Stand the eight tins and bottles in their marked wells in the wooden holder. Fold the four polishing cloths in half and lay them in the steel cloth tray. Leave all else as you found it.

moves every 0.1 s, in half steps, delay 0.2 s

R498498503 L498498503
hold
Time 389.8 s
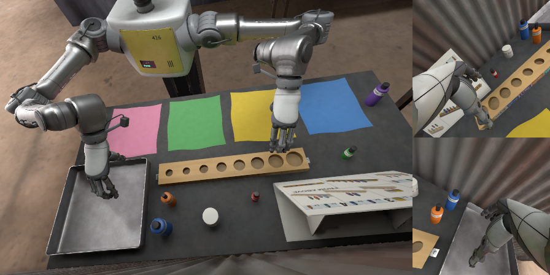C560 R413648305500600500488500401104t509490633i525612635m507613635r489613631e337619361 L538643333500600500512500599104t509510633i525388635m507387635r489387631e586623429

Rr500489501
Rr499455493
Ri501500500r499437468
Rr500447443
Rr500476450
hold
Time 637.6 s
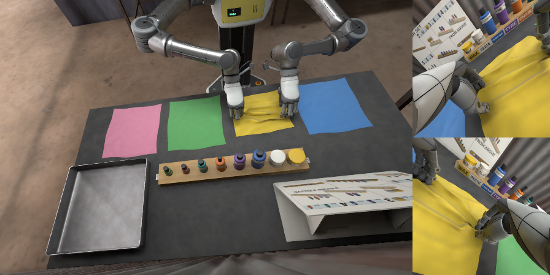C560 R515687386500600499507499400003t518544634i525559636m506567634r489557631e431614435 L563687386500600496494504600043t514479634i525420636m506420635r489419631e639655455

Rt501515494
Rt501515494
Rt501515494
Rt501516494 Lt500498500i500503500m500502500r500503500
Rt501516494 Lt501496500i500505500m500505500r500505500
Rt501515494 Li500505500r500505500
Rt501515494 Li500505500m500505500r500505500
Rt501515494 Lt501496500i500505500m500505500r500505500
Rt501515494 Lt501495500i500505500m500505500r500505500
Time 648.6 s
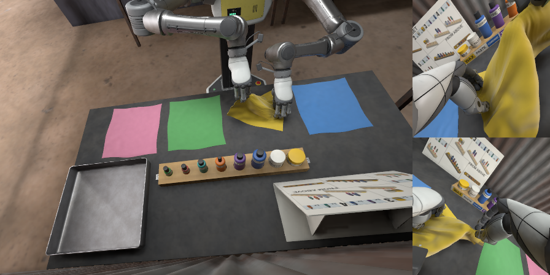C560 R520657385500600499507499400003t518544634i525559636m506567634r489557631e434598436 L556687385500600498493502600036t514476634i525423635m507423635r489423632e633654451

Rt501515494 Lt501497500i500505500m500504500r500506500
Rt501515494 Lt500497500i500505500m500504500r500506500
Rt501515494 Lt501497500i500505500m500505500r500506500
Rt501515494 Lt501497500i500505500m500505500r500506500
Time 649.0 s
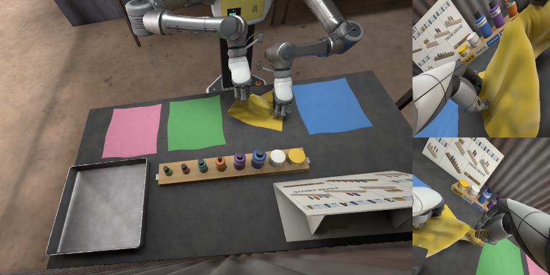C560 R520657385500600499507499400003t518544634i525559636m506567634r489557631e434598436 L556687385500600498493502600026t515471634i525430635m507428635r489431632e633654451

Rt501515494 Lt501496500i500505500m500505500r500506500
Rt501515494 Li500505500m500505500r500506500
Rt501515494 Lt501496500i500505500m500505500r500506500
Rt501515494 Lt501496500i500505500m500505500r500506500
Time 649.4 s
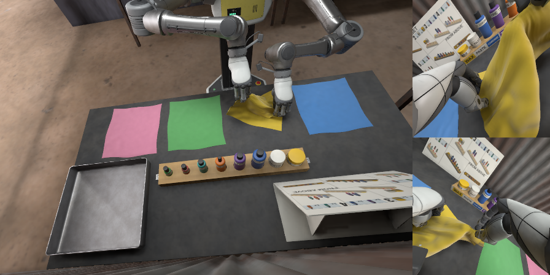C560 R520657385500600499507499400003t518544634i525559636m506567634r489557631e434598436 L556687385500600498493502600016t516467634i525436636m507434635r489439632e633654451

Rt501515494 Li500506500m500505500r500506500
Rt501515494 Lt501496500i500506500m500505500r500505499
Rt501515494 Lt501496500i500506499m500505500
Rt501515494 Li500506499m500505500
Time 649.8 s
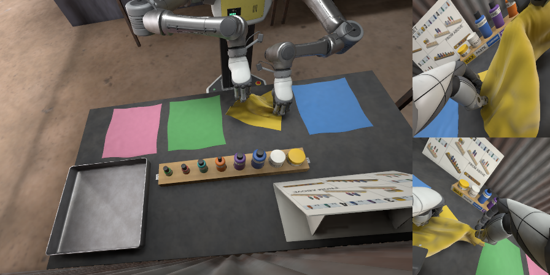C560 R520657385500600499507499400003t518544634i525559636m506567634r489557631e434598436 L556687385500600498493502600005t516463634i525442636m507441635r489446632e633654451

Rt501515494 Lt501496500m500505500r500501500
Rt501515494 Lt501495500i499503499m500505500
Rt501515494
Rt501515494 Lt500497499i499501500m500502499
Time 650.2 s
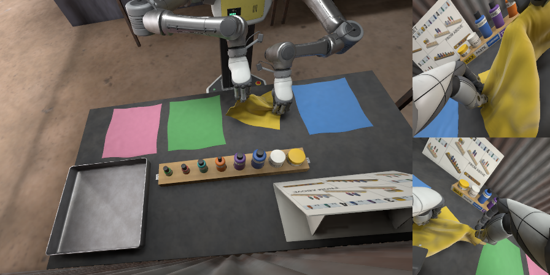C560 R520657385500600499507499400003t518544634i525559636m506567634r489557631e434598436 L556687385500600498493502600000t517461635i526447635m507446636r489449631e633654451

Rt501515494 Lt501489496i498505498m499505497
Rt501515494 Lt502483494i497509496m499507496
Rt501515494 Lt502479493i497511496
Rt501515494 Lt502480493
Rt501515494 Lt502480493
Rt501515494 Lt502480493
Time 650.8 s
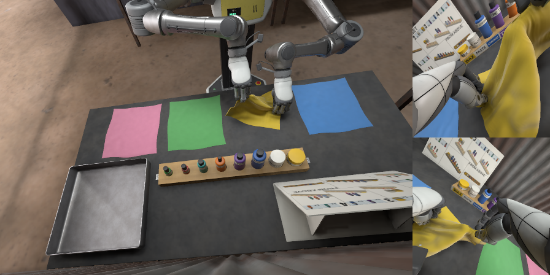C560 R520657385500600499507499400003t518544634i525559636m506567634r489557631e434598436 L556687385500600498493502600000t517460635i525446635m507447636r489449631e633654451

Rt501515494 Lt502480493
Rt501515494 Lt502480493
Rt501515494 Lt502480493
Rt501515494 Lt502480493
Rt501515494 Lt502480493
Rt501515494 Lt502480493
Rt501515494 Lt502480493
R499496502t501515494 L502494501t502480493
Rt501515494 L503490502t502480493
Rt501515494 L505486503t502480493
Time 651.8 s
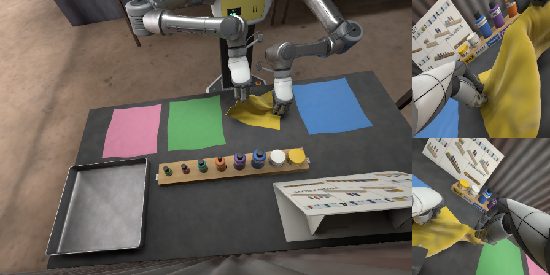C560 R520657385500600499507499400003t518544634i525559636m506567634r489557631e434598436 L556687385500600498493502600000t517460635i525447636m507447636r489449631e633654451

R500496503t501515494 L508486503501502498500t502480493
Rt501515494 L508484503t502480493
R499494502t501515494 L505482503t502480493
R499492502t501515494 L506480502t502480493
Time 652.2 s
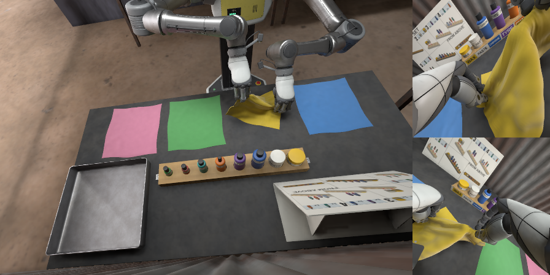C560 R520656385500600499507499400003t518544634i525559636m506567634r489557631e434598436 L558684385501600499494501600000t517460635i525447636m507447636r489449631e634653451

R499492502t501515494 L508476503t502480493
R499492502t501515494 L509474504t502480493
R499492502t501515494 L510474502t502480493
R499490502t501515494 L510474502t502480493
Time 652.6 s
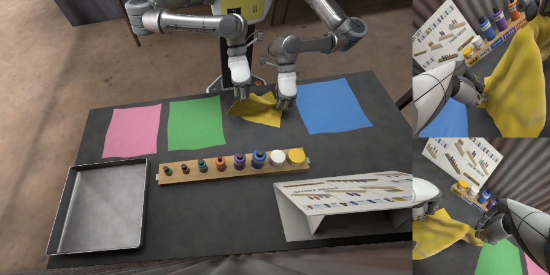C560 R520655385500600499507499400003t518544634i525559636m506567634r489557631e434597436 L559680385501600499494501600000t517460635i525447636m507447636r489449631e635651451

R499490502t501515494 L508472503t502480493
R499488502t501515494 L507470505t502480493e505480496
R499488502t501515494 L507468505t502480493e503480495
R497488500t501515494 L508468503t502480493e503480495
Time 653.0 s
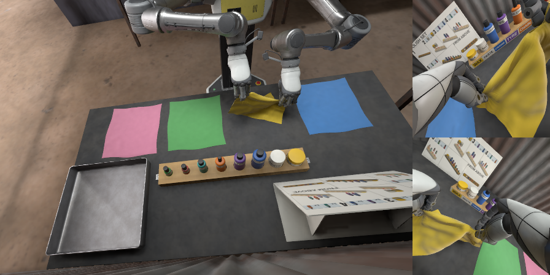C560 R520653385500600499507499400003t518544634i525559636m506567634r489557631e434597436 L561674386501600499494501600000t517460635i525447636m507446636r489449631e637648451

R497488500t501515494 L506466502502500501500t502480493
R497486500t501515494 L506464502t502480493
R497484500t501515494 L505462503t502480493
R497484500t501515494 L505458503t502480493
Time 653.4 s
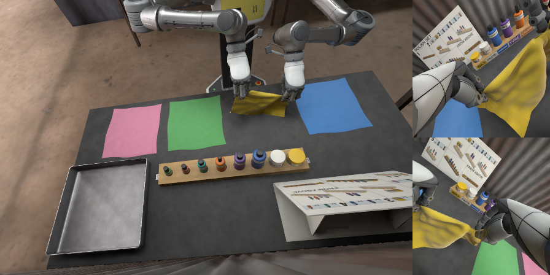C560 R519651384500600499507499400003t518544634i525559636m506567634r489557631e434596436 L563667386500600499494501600000t517460635i525447636m507446636r489449631e638643450

R497482500t501515494 L505456503t502480493
R497482500t501515494 L503456502t502480493
R497482500t501515494 L502454504t502480493
R497480500t501515494 L500454503t502480493
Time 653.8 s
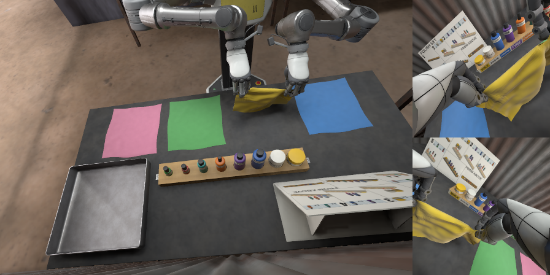C560 R519648384500600499507499400003t518544634i525559636m506567634r489557631e433594437 L564659386500600499494501600000t517460635i525447636m507447636r489449631e638639449

R497480500t501515494 L500452503t502480493
R497480500t501515494 L500454503t502480493
R496480499t501515494 L498454503t502480493
R496482499t501515494 L498458503t502480493e493472493
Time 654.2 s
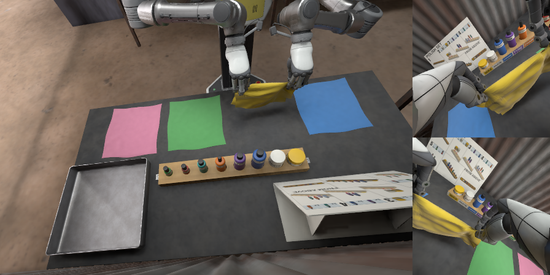C560 R518644384500600499507499400003t518544634i525559636m506567634r489557631e433593438 L564649386500600499494501600000t517460635i525446636m507447636r489449631e638633447

R497486500t501515494 L499468502t502480493e498470496
Rt501515494 L500480503t502480493e501474498
R500496503t501515494 L500490503t502480493e503484500
Rt501515494 Lt502480493
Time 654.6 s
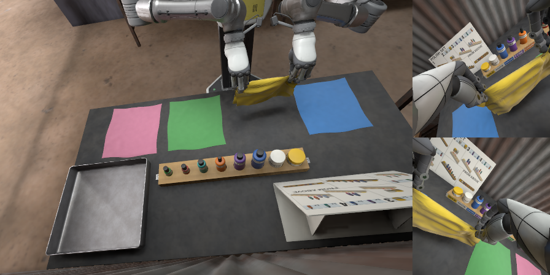C560 R517641383500600499507499400003t518544634i525559636m506567634r489557631e433591438 L564642386500600499494501600000t517460635i525446636m507447636r489449631e637627446

Rt501515494 Lt502480493
Rt501515494 Lt502480492m499508496
Rt501515494 Lt502480492
Rt501515494 Lt502480493
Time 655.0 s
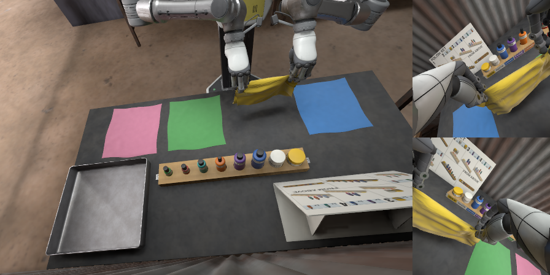C560 R517641383500600499507499400003t518544634i525559636m506567634r489557631e433591438 L564641386500600499494501600000t517460635i525446636m507447636r489449631e637625446

Rt501515494 Lt502480493
Rt501515494 Lt502480493
Rt501515494 Lt502480493
Rt501515494 Lt502480493
Rt501515494 Lt502480493
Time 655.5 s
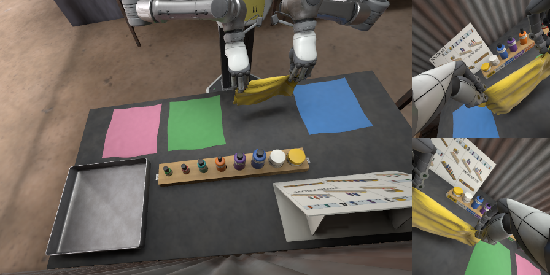C560 R517641383500600499507499400003t518544634i525559636m506567634r489557631e433591438 L564641386500600499494501600000t517460635i526446636m506447636r489449631e637625446

Rt501515494 Lt502480493
Rt501515494 Lt502480493
Rt501515494 Lt502480493
Rt501515494 Lt502480493 B501497500
Rt501515494 Lt502480493 B503491500
Rt501515494 Lt502480493 B505485500
Rt501515494 Lt502480493 B507479500
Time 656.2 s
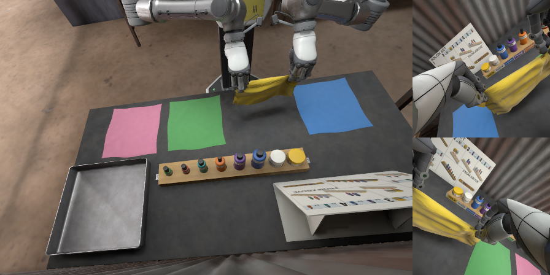C560 R517641383500600499507499400003t518544634i525559636m506567634r489557631e432591438 L563641386500600499494501600000t517460635i526446636m506447636r489449631e637625446

Rt501515494 Lt502480493 B509473499
Rt501515494 Lt502480493 B511467499
Rt501515494 Lt502480493 B512461500
Rt501515494 Lt502480493 B514456500
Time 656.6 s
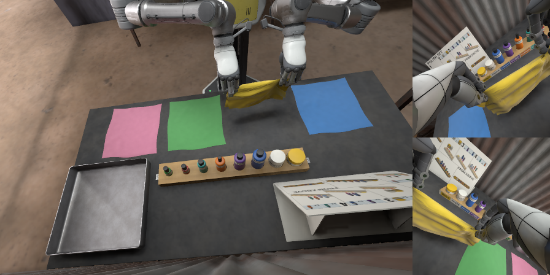C560 R507641379500600499506499400003t518544634i525559636m506567634r489557631e424591435 L553641382500600499494501600000t517460635i526446636m506447636r489449631e628625443

Rt501515494 Lt502480492 B516452499
Rt501515494 Lt502480492 B517447499
Rt501515494 Lt502480493 B518443499
Rt501515494 Lt502480493 B520440499
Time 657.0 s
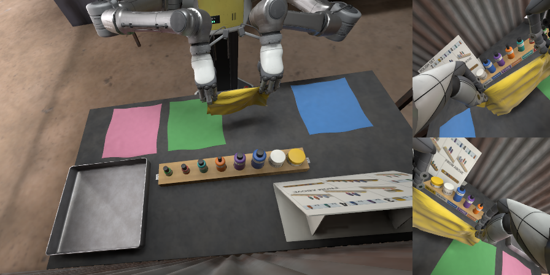C560 R487641371500600499506499400003t518544634i525559636m506567634r489557631e405591428 L534641374500600499494501600000t517460635i526446636m506447636r489449631e610625435

Rt501515494 Lt502480493 B521437499
Rt501515494 Lt502480493 B521434500
Rt501515494 Lt502480493 B522432500
Rt501515494 Lt502480493 B522431499
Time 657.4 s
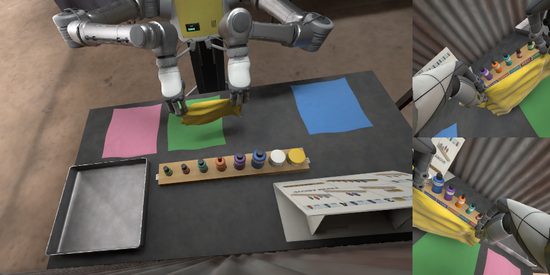C560 R461641361500600499506499400003t518544634i525559636m506567634r489557631e380591418 L507641364500600499494501600000t517460635i526446636m506447636r489449631e585625425

Rt501515494 Lt502480493 B522431499
Rt501515494 Lt502480493 B522431499
Rt501515494 Lt502480493 B523431499
Rt501515494 Lt502480493 B522432499
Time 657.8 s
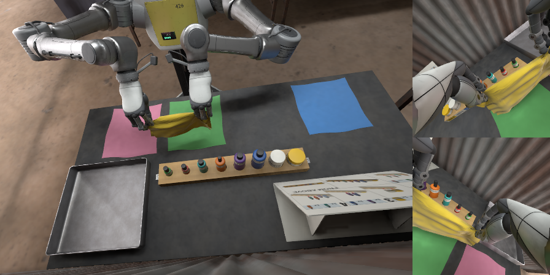C560 R431641349500600499506499400003t518544634i525559636m506567634r489557631e350591407 L477641352500600499494501600000t517460635i526446636m506447636r489449631e555625413

Rt501515494 Lt502480493 B522434499
Rt501515494 Lt502480493 B521436499
Rt501515494 Lt502480493 B520439499
Rt501515494 Lt502480492 B519441499
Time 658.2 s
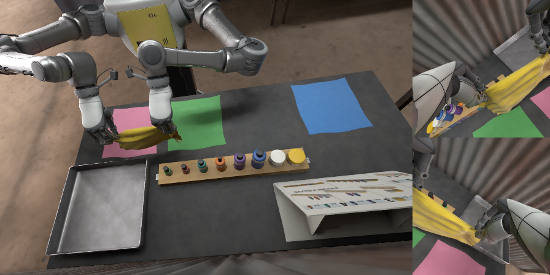C560 R402641338500600499506499400003t518544634i525559636m506567634r489557631e321591395 L448641341500600499495501600000t517460635i526446636m506447636r489449631e526625402

Rt501515494 Lt502480492 B518445499
R500498503t501515494 Lt502480493 B516450500
Rt501515494 Lt502480493 B514455500
Rt501515494 Lt502480493 B513459499
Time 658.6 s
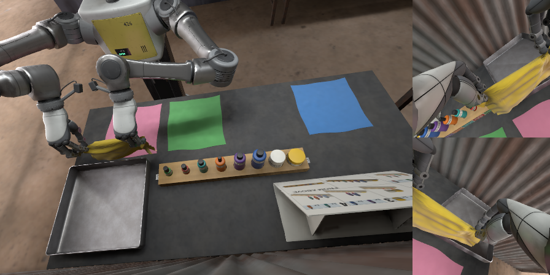C560 R377641329500600499505499400003t518544634i525559636m506567634r489557631e296591386 L423641331500600499495501600000t517460635i526446636m506447636r489449631e500625391

Rt501515494 Lt502480493 B512464499
Rt501515494 Lt502480493 B510471500
Rt501515494 Lt502480493 B508477500
Rt501515494 Lt502480493 B506482500
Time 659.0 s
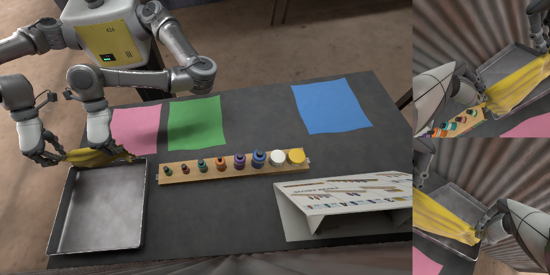C560 R360641322500600499505499400003t518544634i525559636m506567634r489557631e278591379 L406641325500600499495501600000t517460635i526446636m506447636r489449631e483625385

Rt501515494 Lt502480493 B503488500
Rt501515494 Lt502480493
Rt501515494 Lt502480493
Rt501515494 Lt502480493
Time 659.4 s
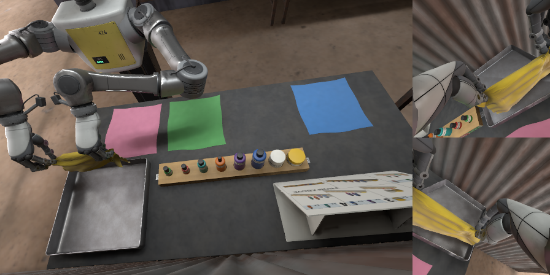C560 R353641320500600499505499400003t518544634i525559636m506567634r489557631e270591376 L399641322500600499495501600000t517460635i526446636m506447636r489449631e475625382

Rt501515494 Lt502480493
Rt501515494 Lt502480492
Rt501515494 Lt502480492
Rt501515494 Lt502480493
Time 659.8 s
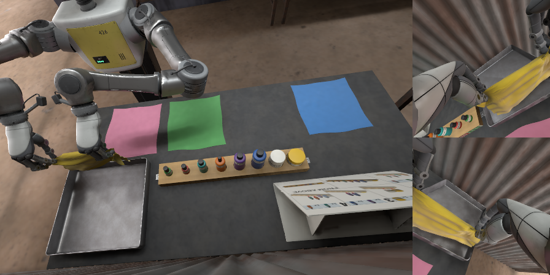C560 R354641320500600499505499400003t518544634i525559636m506567634r489557631e270591376 L400641323500600499495501600000t517460635i526446636m506447636r489449631e474625382

Rt501515494 Lt502480493
Rt501515494 Lt502480493
Rt501515494 Lt502480493
Rt501515494 Lt502480493
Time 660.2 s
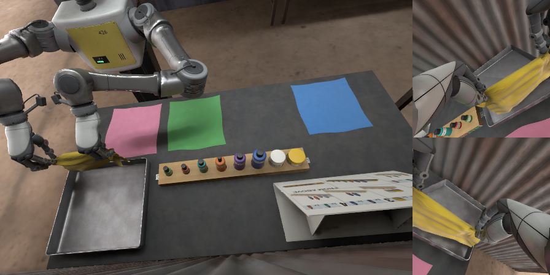C560 R354641320500600499505499400003t518544634i525559636m506567634r489557631e270591376 L400641323500600499495501600000t517460635i526446636m506447636r489449631e474625382

Rt501515494 Lt502480493
Rt501515494 Lt502480493
Rt501515494 Lt502480493
Rt501515494 Lt502480493
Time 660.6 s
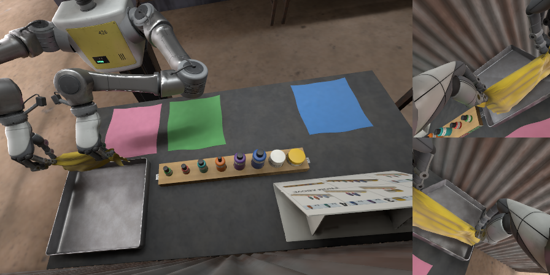C560 R353641320500600499505499400003t518544634i525559636m506567634r489557631e270591376 L400641323500600499495501600000t517460635i526446636m506447636r489449631e474625382

Rt501515494 Lt502480493
Rt501515494 Lt502480493
Rt501515494 Lt502480493
Rt501515494 Lt502480493
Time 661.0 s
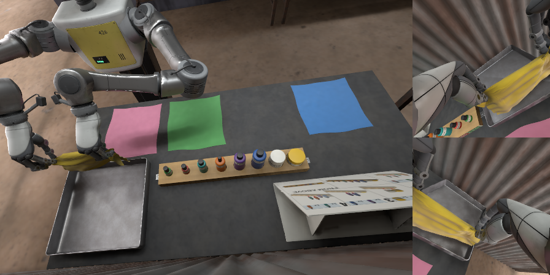C560 R354641320500600499505499400003t518544634i525559636m506567634r489557631e270591376 L400641323500600499495501600000t517460635i526446636m506447636r489449631e474625382

Rt501515494 Lt502480492
Rt501515494 Lt502480492
R501498498t501515494 L501498498t502480493
R501498491t501515494 L501498491498500499500t502480493
R504500481496500499500t501515494 L504500481496500499500t502480493
R506502467493500500500t501515494 L506502467494500501500t502480493
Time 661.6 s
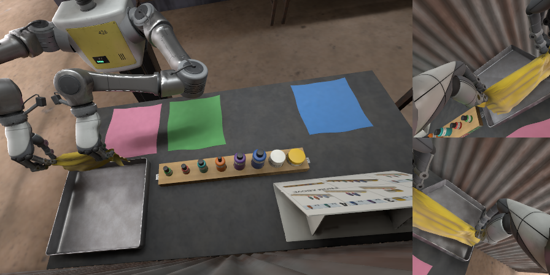C560 R354641320500600499505499400003t518544634i525559636m506567634r489557631e270591376 L400641322500600499495501600000t517460635i526446636m506447636r489449631e474625382

R508502454493500500500t501515494 L508502457493500500500t502480493
R509502445493500500500t501515494 L511502446491500499500t502480493
R510504441491500499500t501515494 L511502442490500500500t502480493
R510504441488500499500t501515494 L510502441490498500500t502480493
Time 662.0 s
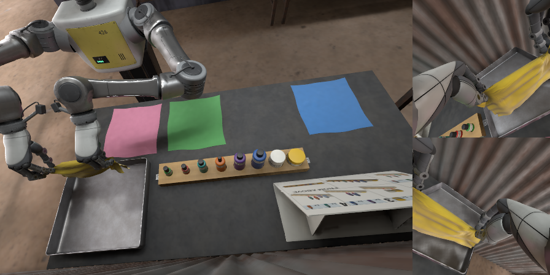C560 R355641311500600495505495400003t518544634i525559636m506567634r489557631e272592375 L401642313501600495495505600000t517460635i526446636m506447636r489449631e473625381

R510504441488500499500t501515494 L510502441490498500500t502480493
R510502441490500500500t501515494 L510502441490500500500t502480493
R510502441491500499500t501515494 L511502442488500499500t502480493
R511502439488498499500t501515494 L511502442488500499500t502480492e482498490
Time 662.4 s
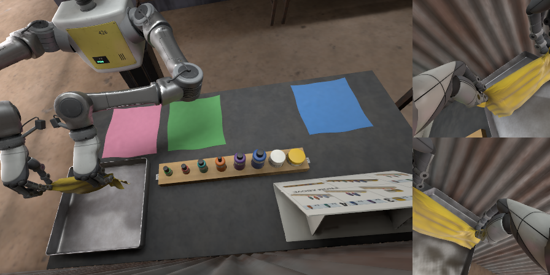C560 R357642297501599489506489401003t518544634i525559636m506567634r489557631e278595372 L404643300501599490494510599000t517459635i526446636m506447636r489449631e470626380

R510504441488498499500t501515494 L510502441488500499500t502480492
R510502441488500499500t501515494 L510500441487500501500t502480493
R508502440488500499500t501515494 L510502441489500502500t502480493
R511502439488500499500t501515494 L511502442490498500500t502480493
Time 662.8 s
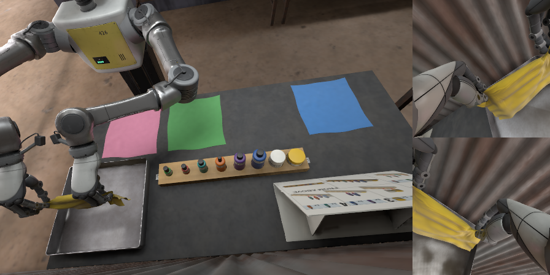C560 R359643285501599484507484402003t518544634i525559636m506567634r489557631e285598369 L406643288502599484494516598000t517459635i526446636m506447636r489449631e467626378

R511504442490500498500t501515494 L511502442488498499500t502480493
R510504444490500498500t501515494 L509504445488500499500t502480493
R505508450490500500500t501515494 L507508451490500500500t502480493
R504512459490500500500t501515494 L505512457492500501500t502480493
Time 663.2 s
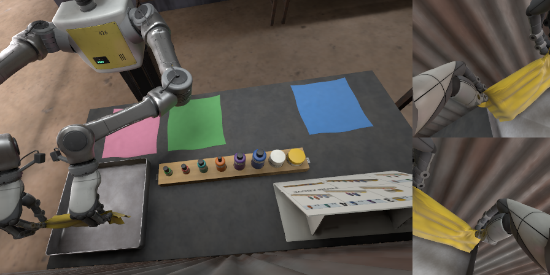C560 R362644271501597477506477403003t518544634i525559636m506567634r489557631e293601366 L408644274502597477494523597000t517459635i526446636m506447636r489449631e462627376

R503516468t501515494 L506516467493500500500t502480493
R503520475494500498500t501515494 L503520475t502481493
R500524478t501515494 L502524480496500499500t502481493
R501524481496500499500t501515494 L500524483494500501500t502480493
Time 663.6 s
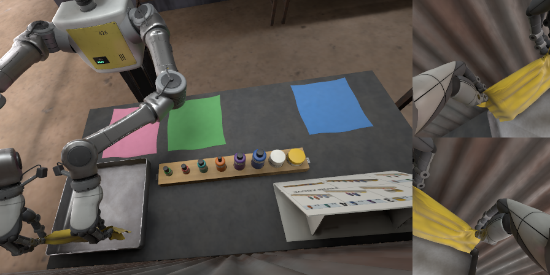C560 R363648260502596472507472404003t518544634i525559636m506567634r489557631e301605364 L409648263502596472494528596000t517459635i526446636m506447636r489449631e456628374

R500522486496500499500t501515494 L499522487t502480493e485508497
R500520493t501515494 L501518491496500499500t502481493
R500516500497500500500t501515494 L501514498t502481493
R498514506t501515494 L499516504t502481493
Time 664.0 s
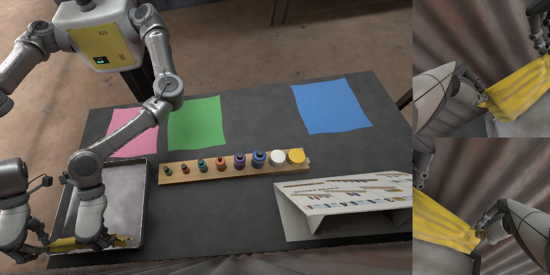C560 R364653256502595470507470405003t518544634i525560636m506567634r489557631e305609363 L410653259502595470494530595000t517459635i526446636m506447636r489449631e454630373

R498514513t501515494 L499514512t502480493
R498514520t501515494 L499516519t502480493
R498518528t501515494 L498518528t502481493
R497522532t501515494 L499520533t502481493
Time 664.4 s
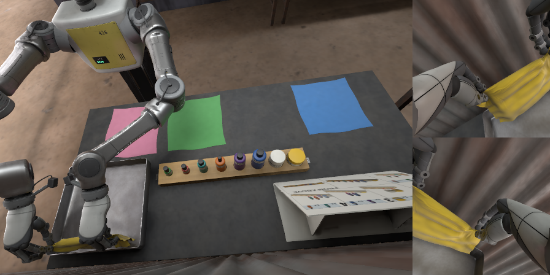C560 R363657257502595469507469405003t518544634i525560636m506567634r489557631e304610363 L410657260502595469494531595000t517459635i526446636m506447636r489449631e454633374

R496522537t501515494 L496522537t502481493
R497522539t501515494 L496524537t502480493
R495522538t501515494 L498524538t502480493
R498522538t501515494 L498524538t502481493
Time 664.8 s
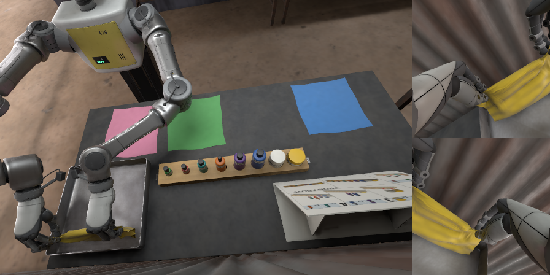C560 R363661262502595469507469405003t518544634i525560636m506567634r489557631e298611364 L409661265502595469494531595000t517459635i526446636m506447636r489449631e459637376

R498522538t501515494 L496524537t502481493
R498524538t501515494 L498524535t502481493e515516510
R496526537t501515494 L498522535t502480493
R496526534t501515494 L498524535t502480493
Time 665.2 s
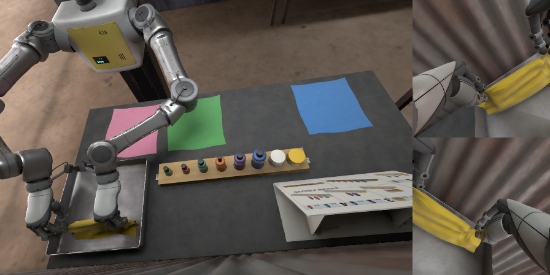C560 R363666270502595469507469405003t518544634i525560636m506567634r489557631e292611365 L409667273502595469494531595000t517459635i526446636m506447636r489449631e464643380

R497524532t501515494 L499524533t502481493
R498524530t501515494 L498526530t502481493
R498524530t501515494 L498526528t502481493
R498524528t501515494 L498524528t502480493
